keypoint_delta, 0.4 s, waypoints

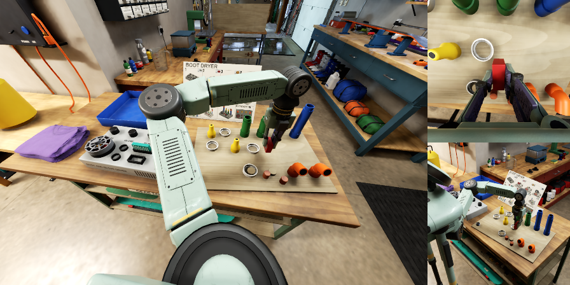R 225 416 404, 0 100 1, 100 0 -1, 21. Base. Camera 519, 0 72 69, 100 0 0

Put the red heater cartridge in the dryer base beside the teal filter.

R365463485508500513491501483 B500500500
